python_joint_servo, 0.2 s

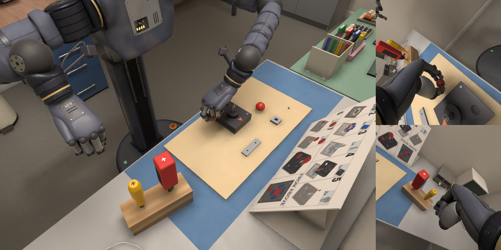R joints 105 95 -87 130 -101 74 -144, 419 -380 1111, 0 0 -100, 100 0 0, 0, tips 21 44 80, 17 47 124, 7 43 74, -10 40 67, -22 39 60. L joints 72 31 -86 101 98 -59 -42, 433 -7 928, 1 0 -100, 26 97 0, 18, tips 15 -29 124, 24 -62 126, 6 -63 125, -9 -40 58, -21 -41 53. Torso joints 725. Base. Camera 819 -462 1585, -48 42 -77, 70 71 -5
right.servo_j([1.831, 1.656, -1.515, 2.264, -1.760, 1.300, -2.508])
right.gripper.move(0.000)
right.move_thumb(0.021, 0.044, 0.080)
right.move_index(0.017, 0.047, 0.124)
right.move_middle(0.007, 0.043, 0.074)
right.move_ring(-0.010, 0.040, 0.067)
right.move_little(-0.022, 0.039, 0.060)
left.servo_j([1.261, 0.532, -1.493, 1.766, 1.703, -1.022, -0.730])
left.gripper.move(0.018)
left.move_thumb(0.015, -0.029, 0.124)
left.move_index(0.024, -0.062, 0.126)
left.move_middle(0.006, -0.063, 0.125)
left.move_ring(-0.009, -0.040, 0.058)
left.move_little(-0.021, -0.041, 0.053)
torso.move(0.725)
base.move(0.000, 0.000, 0.000)

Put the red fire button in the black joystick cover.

right.servo_j([1.831, 1.657, -1.514, 2.265, -1.760, 1.301, -2.507])
right.gripper.move(0.001)
right.move_index(0.017, 0.048, 0.125)
right.move_little(-0.022, 0.038, 0.061)
left.servo_j([1.245, 0.682, -1.463, 1.866, 1.739, -1.054, -0.783])
left.gripper.move(0.003)
left.move_thumb(0.017, -0.044, 0.120)
left.move_index(0.022, -0.054, 0.124)
left.move_middle(0.006, -0.058, 0.123)
left.move_ring(-0.010, -0.041, 0.057)
left.move_little(-0.021, -0.042, 0.051)
